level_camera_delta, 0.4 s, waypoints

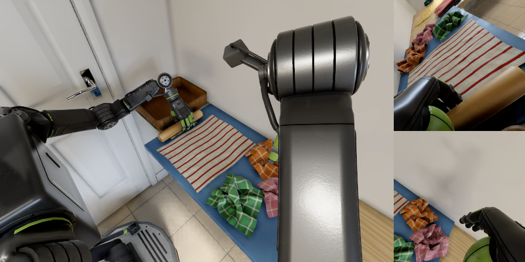R 166 283 242, 0 100 0, 74 0 67, 96, tips 15 -12 123, 21 106 124, 4 106 125, -13 107 122, -28 104 102. L -104 647 659, 0 100 0, -66 0 75, 34, tips 15 -18 124, 21 -68 125, 4 -68 125, -13 -68 122, -28 -90 109. Base. Camera 669, -3 72 69, 100 4 0

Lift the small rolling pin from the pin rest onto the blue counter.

R500500500 L500493500500500500485t501483497i500509498m500505499r500503499l500500500 B500500500
